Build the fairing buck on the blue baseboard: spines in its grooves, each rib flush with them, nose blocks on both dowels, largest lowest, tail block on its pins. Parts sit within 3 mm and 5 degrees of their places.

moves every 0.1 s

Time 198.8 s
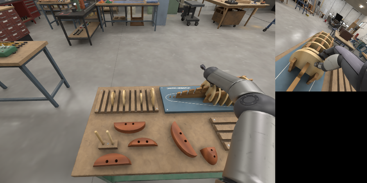C547 R619620378512594533599487501007t513529605i521549606m505549605r491536547e577560291

R499514499
R498520499500501499500
R498521499500501497500
R498517499501500495500e498512504
R498512499501499493500t503519493i497490496
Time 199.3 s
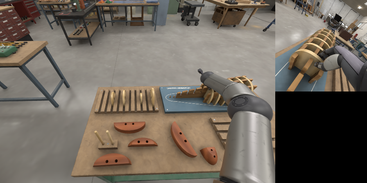C547 R619627378515593533599484501007t513529605i521549606m505549605r491536547e575565293

R498506498
R498502499500500497500
hold
R499499499
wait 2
Rt501510497i499494498m500496498
Rt499500500i500499500m500499500
Rt500498500i500502500m500501500
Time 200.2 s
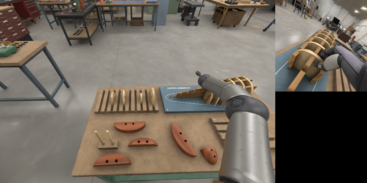C547 R619629378519592533598480501009t513528605i520550606m505550606r491536547e575566293

Rt500497500i500503500m500503500
Rt500497500i500504500m500504500
Rt500494500i500506500m500506500r500499502
Rt500496500i500504500r500499504
Rr501499504
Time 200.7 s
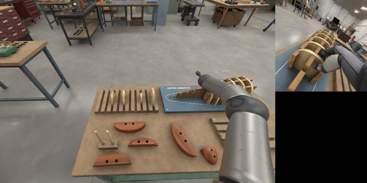C547 R619629378519592533598480501021t513522605i520556606m505556605r491535549e575566293

Rr501499505
Rr500499505
R498493498
R497482495r500500502
R495471494t500497500i500502500m500502500
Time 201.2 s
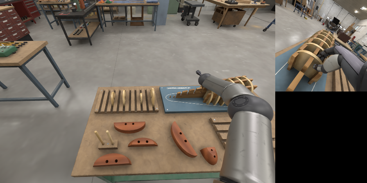C547 R618626377519592533598480501022t513522605i520557606m505557606r491534555e576564292

R491465494
R479470495
R460481496
R443491497499500500500e489482502
R434497498e485487505
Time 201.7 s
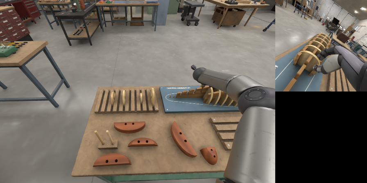C547 R604617376519592533598480501026t512519605i520558606m505558606r492534555e575554290

R432498498
R433499498499500500500
R433499498
R433499498499500501500
R432499497e471497512
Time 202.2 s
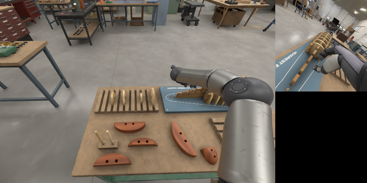C547 R576617376519593532598480501026t512519605i520558606m505558606r492534555e565550295

R432499497499499501500e470500512
R433499497e468502512
R433499498499500500500e464503511
R433499498499500500500e461505511
R432500497e459507510
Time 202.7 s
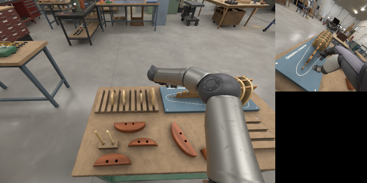C547 R547617375518593531598480502026t512519605i520558606m505558606r492534555e551550299

R434501497499500501500e459510508
R438504497e459514507
R449511498499500501500
R466520498
R482522499
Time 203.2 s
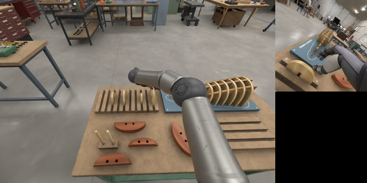C547 R525622374517594530598481502026t512519605i520558606m505558606r492534555e535556302

R493515499
hold
hold
hold
R500507499500499499500
R501516499
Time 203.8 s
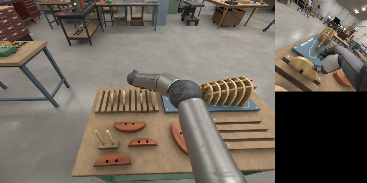C547 R524625374517594530598481502026t512519605i520558606m505558606r492534555e533559303

R500523499
R500523499
R500520499
R500516499
hold
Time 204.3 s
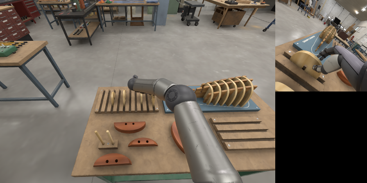C547 R525634374518594530598481503026t512519605i520558606m505558606r492534555e531565304

R499504499
hold
Rt500507500i500494500m500495500
Ri500493500m500494500
Rt500507500i500493500m500494500
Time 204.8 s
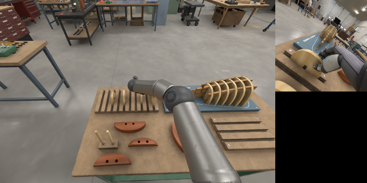C547 R525636374518594530598481503018t512524605i520554606m505555606r492534555e530566304

Rt500507499i500492499m500494499
Rt500506499i500493499m500494499
Rt500502500i500496500m500495500
Rt500501499i499499499m500498500
Rt501508497i498495498m500499499
Rt501515495i498493497m500496497r500500498
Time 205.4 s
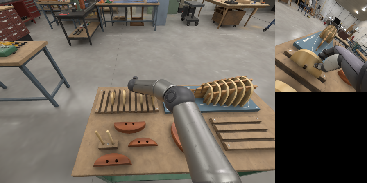C547 R525636374518594530598481503009t512527605i520549606m505549605r492534555e530566304

Rt502520493i498491497m500494496
Rt502518494i498490497r500500497
hold
Rm499493497r500500498
Rr500500498
hold
Rr500500498
hold
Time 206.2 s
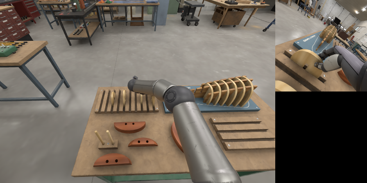C547 R525636374518594530598481503007t513529604i520549606m505549605r492534550e530566304

R500494499r500501498
R500484499e506491499
R501473499e507484499
R502467499r500501499e508479497
R514467499e516477497
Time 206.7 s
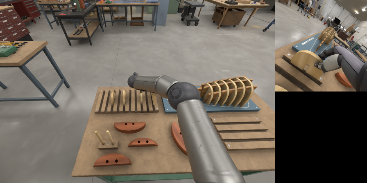C547 R525628374518594530598481503007t512529604i520548606m505549605r492535548e532561303

R533472500e528477496
R550478501e538478494
R560481501e542480492
R562482501e542483490
R562482501
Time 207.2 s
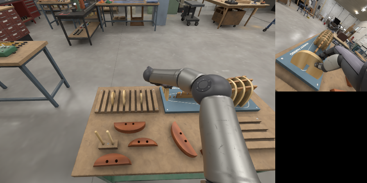C547 R547619375517594530598481503007t512529604i520548606m505549605r492536548e547552301

R562482501
R562482501
R561482501e534492486
R561482501e533496486
R561482501e531498486
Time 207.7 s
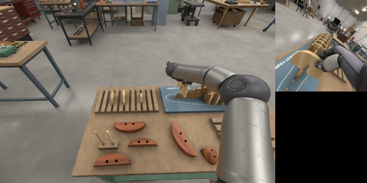C547 R574612376517594530598481503007t512529604i520548606m505549605r492536548e562548295

R562481501e528499486
R561481501e525501487
R561481501
R558483501
R551484501
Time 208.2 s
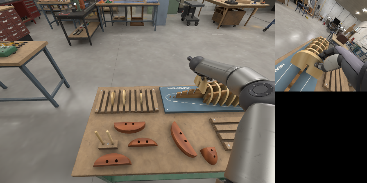C547 R600604377517594529598481503007t512529604i520548606m505549605r492536548e572548290

R536488501
R519493500
hold
R500498499
R499498499501500499500
